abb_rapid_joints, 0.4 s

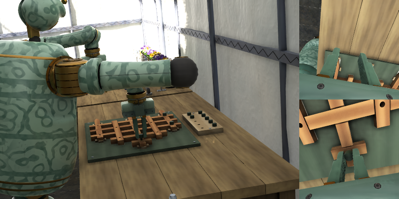R joints 100 50 -100 135 -130 100 -3, 368 -177 41, 0 0 -100, 85 -52 0, 15. L joints 111 55 -90 99 136 -118 -38, 522 303 158, 0 0 -100, 85 -53 0, 37. Torso joints 236. Base. Camera -567 -1386 515, 62 75 -23, 75 -65 -10
T_ROB_R: MoveAbsJ [100.3,49.5,-99.8,135.4,-130.1,99.7,-2.8], vmax, fine, tool0;
T_ROB_R: g_MoveTo 15.5;
T_ROB_L: MoveAbsJ [111.1,55.3,-90.0,99.3,135.7,-118.5,-37.5], vmax, fine, tool0;
T_ROB_L: g_MoveTo 36.8;
Set_torso [236.4];
Set_base [0.0,0.0,0.0];

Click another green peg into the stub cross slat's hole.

T_ROB_R: MoveAbsJ [98.4,49.2,-101.1,134.5,-132.1,98.2,-2.3], vmax, fine, tool0;
T_ROB_R: g_MoveTo 0.0;
T_ROB_L: MoveAbsJ [111.0,55.1,-90.0,99.1,135.7,-118.5,-37.6], vmax, fine, tool0;
